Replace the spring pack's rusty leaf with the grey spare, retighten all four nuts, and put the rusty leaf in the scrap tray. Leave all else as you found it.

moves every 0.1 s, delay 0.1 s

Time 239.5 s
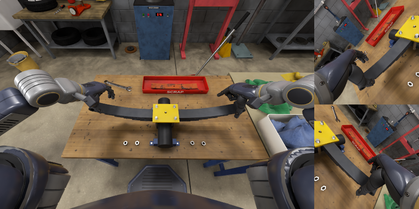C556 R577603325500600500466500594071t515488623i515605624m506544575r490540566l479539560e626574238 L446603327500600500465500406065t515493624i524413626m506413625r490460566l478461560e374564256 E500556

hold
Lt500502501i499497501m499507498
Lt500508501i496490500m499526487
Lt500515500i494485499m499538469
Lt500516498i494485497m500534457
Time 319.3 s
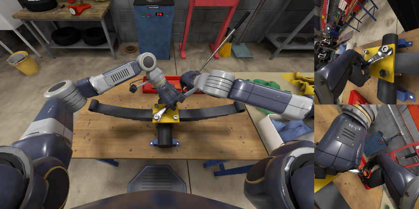C556 R539606347517596521464486592021t515528624i524564625m506562625r490543556l478541551e616565290 L518619332522596514443501582000t518460606i519450607m506455563r490457556l478459551e426579317 E500556

R508499486500510500500 L504499493500510500500
R502499495
Rt501510498i499492498m500498500
Rt501508498i499493499
hold
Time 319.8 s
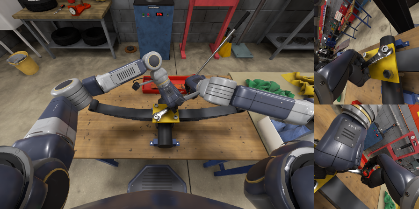C556 R541606343519596520472486595021t516528624i524564625m506563625r490543556l478541551e616566290 L519619331523597512450501587000t518460606i519450607m506455563r490457556l478459551e429579318 E500556

R498500502500498499500 L498499500500498500500
R496500504500496499500 L497499501500496500500
R497499503 L498499501
hold
R500499500 L500498500
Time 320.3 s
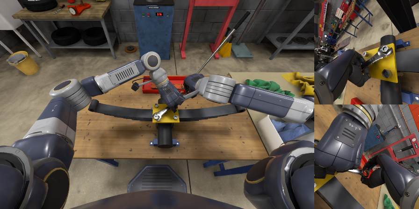C556 R541606345519596520468486594021t516527624i524564626m506562626r490543556l478541551e616566290 L519620332523597513447501585000t518460606i519450607m506455563r490457556l478459551e428579317 E500556

R501499501 L501498501
R503498503 L503498503
R504498504 L504497504
R505497505 L504496505
R505495505 L505495505
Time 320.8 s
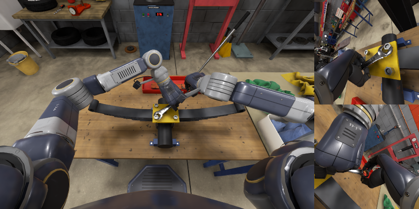C556 R542606347519596520468486594021t516527624i524564626m506562626r490543556l478541551e617565289 L520619334523597513447501585000t518460606i519450607m506455563r490457556l478459551e430578318 E500556

R505492506 L506493505
R505489506 L505489506
R504486504 L503486504
R501485502500499500500 L500485502500499500500
R492490505500495500500e498493504 L495490500500494500500e492494500
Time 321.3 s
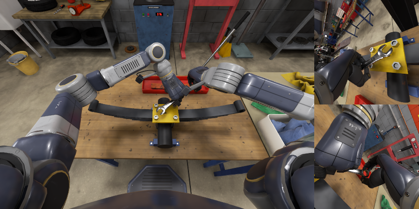C556 R545600350518596520468486594021t516527624i524564626m506562626r490543556l478541551e618562288 L523613337523597513447501585000t518460606i519450607m506455563r490457556l478459551e434575320 E500556

R484497509500490500500e497497507 L490496500501490499500
R479500511500487500500e495499509 L486499502500487499500
R477500511500486500500 L485500502500486500500
R475499512501484500500 L484500502500484500500
R472499513501482501500 L483499502500482500500
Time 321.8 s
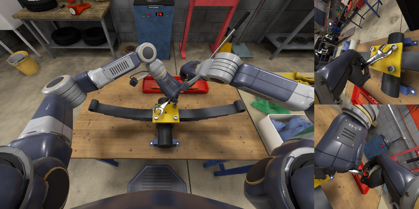C556 R536599356514596523449487585021t515527624i524564626m506562626r490543556l478541551e615561292 L517612338520596518430501571000t518460606i519450607m506455563r490457556l478459551e425575318 E500556

R470500513500481501500 L482499502500482500500e476501489
R469500513500481500500 L482500503500482500500e476500488
R468500512501482500500t501510498 L482500503500481500500e478500488
R468500511501482500500t501512497i498492497m500497498 L483499503500481500500e478500487
R468499509500481500500 L483499503500482500500e481499488
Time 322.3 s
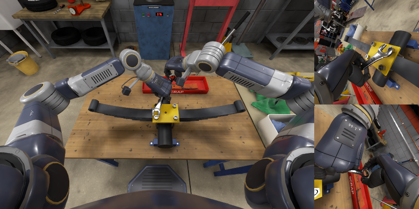C556 R517600364504596527420487559021t515528624i524564626m506562626r490543556l478541551e606562302 L506613341511596524408501539000t518460606i519450607m506455563r490457556l478459551e409576310 E500556

R468499508500481501500 L483500503500482500500e482499488
R468500507501482501500t502512497m500497499 L483500503500482500500e483498488
R468500507501482500500 L483499503500481500500
R468499506500481500500 L484499503500481500500
R468500504500481500500 L484500503500482500500
